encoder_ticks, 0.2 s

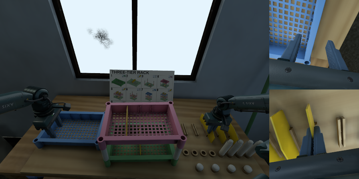R joints 81 76 -124 74 -78 48 -163, 358 -570 66, 0 0 -100, 40 92 0, 2. L joints 89 19 -117 58 -76 66 -77, 584 168 159, 0 0 -100, -92 40 0, 50. Torso joints 483. Base. Head -22 37. Camera 111 -32 665, 75 -29 -60, -37 -93 0
2965,2918,634,2891,1162,2591,193,2,3061,2268,713,2712,1185,2800,1172,50,483,0,0,2048,1803,2465

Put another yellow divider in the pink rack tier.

3005,2953,649,2929,1127,2638,210,0,3061,2268,713,2713,1185,2800,1173,50,483,0,0,2048,1803,2465
